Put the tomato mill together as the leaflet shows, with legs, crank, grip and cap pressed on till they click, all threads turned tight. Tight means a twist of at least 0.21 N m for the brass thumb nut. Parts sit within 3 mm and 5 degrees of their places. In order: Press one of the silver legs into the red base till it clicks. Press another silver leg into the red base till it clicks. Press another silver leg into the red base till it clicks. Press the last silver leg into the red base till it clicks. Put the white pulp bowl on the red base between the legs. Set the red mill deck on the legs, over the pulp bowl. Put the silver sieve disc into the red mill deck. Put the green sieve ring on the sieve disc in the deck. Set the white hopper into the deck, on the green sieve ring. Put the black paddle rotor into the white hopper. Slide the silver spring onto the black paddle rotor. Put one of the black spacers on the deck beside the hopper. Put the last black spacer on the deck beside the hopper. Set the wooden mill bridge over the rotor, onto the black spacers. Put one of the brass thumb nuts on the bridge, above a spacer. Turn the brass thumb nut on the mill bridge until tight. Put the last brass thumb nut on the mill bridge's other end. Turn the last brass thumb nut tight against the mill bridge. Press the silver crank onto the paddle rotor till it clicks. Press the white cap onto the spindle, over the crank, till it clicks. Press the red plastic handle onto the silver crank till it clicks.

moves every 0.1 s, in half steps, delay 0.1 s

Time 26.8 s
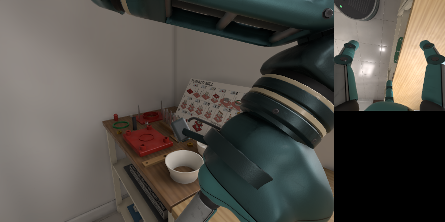C519 R519553280500600500598500519148t500416653i573542653m427542653e475472287

hold
R509502495499492496500t500506500i495497500m505497500
R522504487499480490500t500512500i490494500m510494500
R528502480498468488500t500511500i490494500m510494500
R523500477499462490500t500509500i491495500m509495500
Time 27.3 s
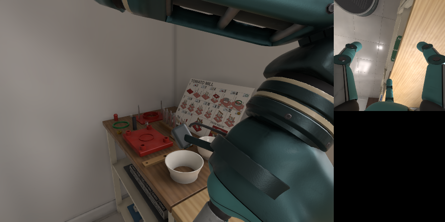C519 R522554278505600500595495532130t500427653i564537653m436537653e474473287

R516496473497456494500t500506500i491495500m509495500
R514492470495450497500t500505500i491495500m509495500
R512490470495446497500t500505500i491495500m509495500
R510488470494444499500t500507500i491495500m509495500
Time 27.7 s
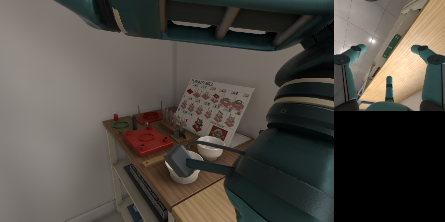C519 R525553272509600500580493559112t500433653i554531653m446531653e471477287

R504486473492442503500t500508500i491495500m509495500
R503484475495440505500t500508500i490494500m510494500
R497484480495440505500t500508500i490494500m510494500
R494482483495442507500t500508500i490494500m510494500
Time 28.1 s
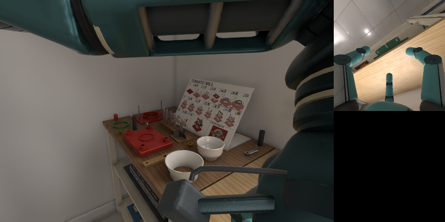C519 R527550266507600500548497588089t500443653i543525653m457525653e466485287

R490482489497444506500t500508500i489494500m511494500
R489482493499444506500t500509500i489494500m511494500
R487484496499444506500t500512500i489494500m511494500
R490484499499446504500t500512500i490494500m510494500
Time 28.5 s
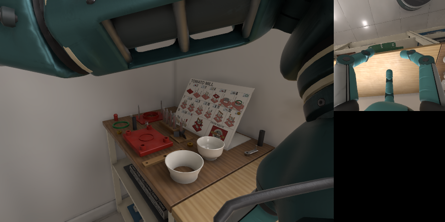C519 R524546264502600500508500600062t500453653i531518653m469518653e460492287

R493484505500448502500t500513499i495497499m505497499
R493484507500450502500t500513499i496498499m504498499
R493486507500452502500t500505498i492496497m508496497
R491486509500456500500t500515494i478487489m522487489
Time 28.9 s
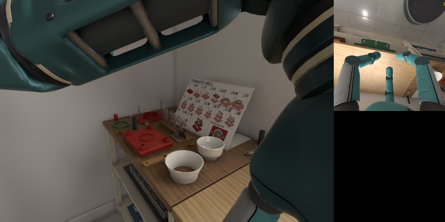C519 R523542265500600500471500596040t500469652i523514652m477514652e454498288

R491488511500464500500t500503501i501500501m499500501
R493490509500470500500t500500502
R495494507500480500500t500498502i505503503m495503503
Rt500499501i505503502m495503502
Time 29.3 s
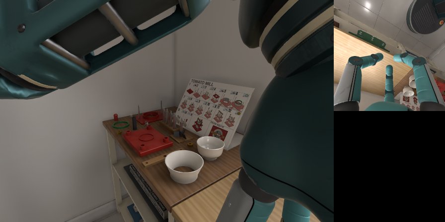C519 R521540267500600499446500584032t500474652i520511652m480511652e449502288

R500500502502498500500
Ri504502501m496502501
hold
hold
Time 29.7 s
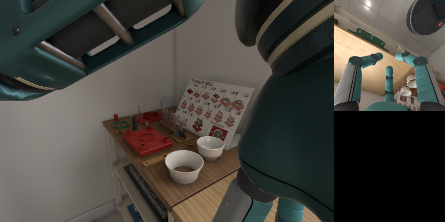C519 R521540267500600500446500584036t500473653i523513652m477513652e449502288

B500500502
B500500508
B500500516
B500500525
B501500533
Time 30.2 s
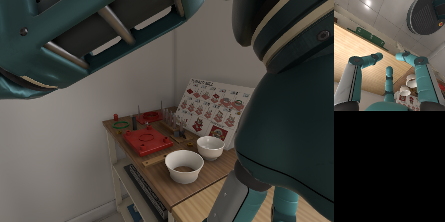C519 R522540272500600500443500582036t500473653i523513652m477513652e449502291

B501500540
R501500504 B501500547
B500500554
B500500560
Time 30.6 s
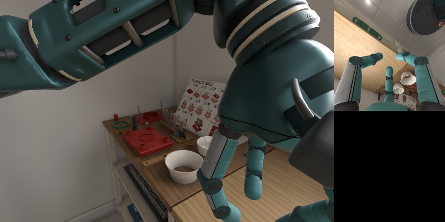C519 R523540290500600500433500575036t500473653i523513652m477513652e448502300

B501500565
B501500570
B501500575
R500500502 B501500579
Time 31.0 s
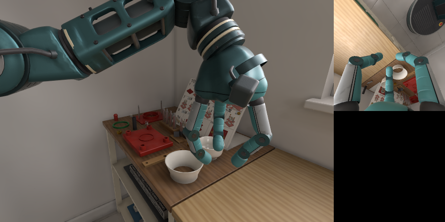C519 R520540318500600500420500560036t500473653i523513652m477513652e444502314

B501500581
B501500583
B501500585
B501500585
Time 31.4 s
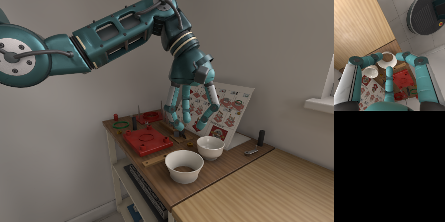C519 R509540352500600500408500539036t500473653i523513652m477513652e437502330

B501500585
B501500584
B501500582
B501500580
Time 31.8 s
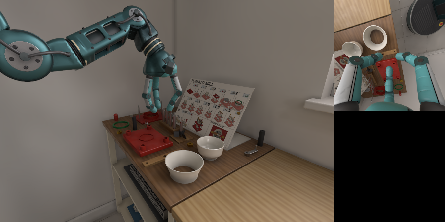C519 R490540383500600500401500515036t500473653i523513652m477513652e425502343

B501500577
B501500573
B501500567
B501500562
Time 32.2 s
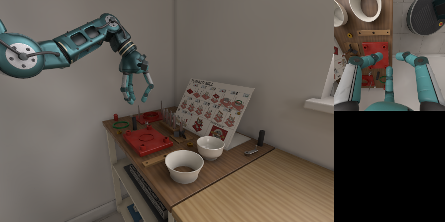C519 R466540405500600500400500492036t500473653i523513652m477513652e413502352

B501500556
R502500498 B501500550
B501500543
B500500535
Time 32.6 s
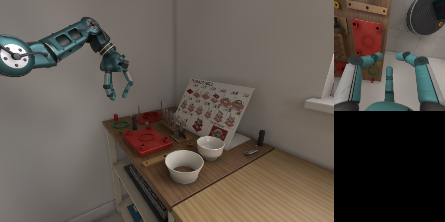C519 R449540417500600500402500478036t500473653i523513652m477513652e405502356

B500500528
B500500520
R502500500 B501500512
R504500499
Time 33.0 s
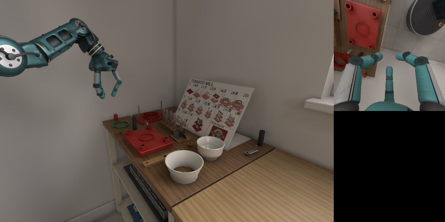C519 R437540422500600500405500469036t500473653i523513652m477513652e399502358

B507500502
B518500503
B530500507
B540500510
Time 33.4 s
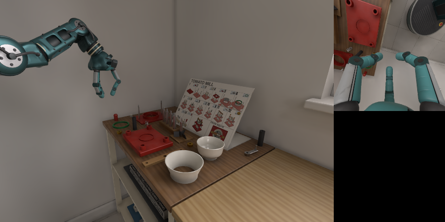C519 R437539425500600501405500469036t500473653i523513652m477513652e399502361

B550500513
B557501514
B562501516
B566501515
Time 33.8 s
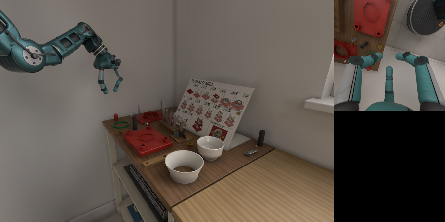C519 R433540452500600500406500465036t500473653i523513652m477513652e397502388

B568501515
B567501516
B564501516
B560501514
